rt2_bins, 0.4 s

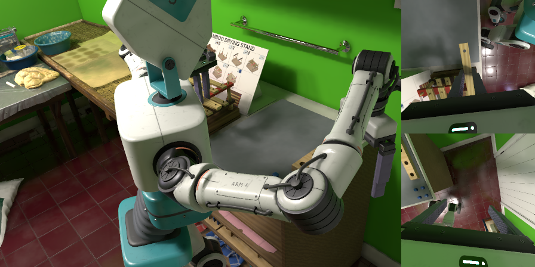R 439 -301 318, 0 0 -100, 0 -100 0, 128. L 233 369 219, -1 0 -100, -89 -46 1, 23. Base. Camera 1 -882 923, 13 82 -56, 96 -24 -13

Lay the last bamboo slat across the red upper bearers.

0 128 128 128 128 128 128 0 106 198 129 126 126 126 255 128 128 128
